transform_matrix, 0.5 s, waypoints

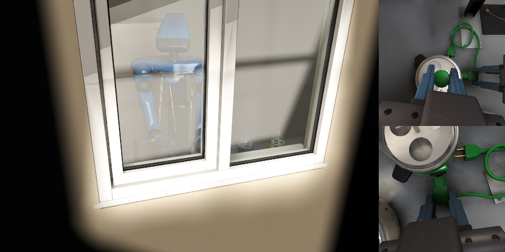R 577 79 42, 42 11 -90, 25 -97 0, 26. L 683 120 140, 14 -56 -82, -98 -22 -1, 26. Base. Camera 2212 365 1094, -92 -11 -39, -12 99 0
right matrix: 0.870 0.254 0.422 0.577 0.230 -0.967 0.109 0.079 0.436 0.002 -0.900 0.042; gripper: 0.026
left matrix: 0.173 -0.976 0.135 0.683 -0.797 -0.220 -0.563 0.120 0.579 -0.010 -0.816 0.140; gripper: 0.026
base: 0.000 0.000 0.000

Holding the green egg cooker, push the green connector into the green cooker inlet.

right matrix: 0.871 0.256 0.420 0.593 0.231 -0.967 0.110 0.083 0.434 0.002 -0.901 0.040; gripper: 0.001
left matrix: 0.187 -0.974 0.129 0.682 -0.802 -0.227 -0.553 0.120 0.568 0.000 -0.823 0.123; gripper: 0.000
base: 0.000 0.000 -0.001
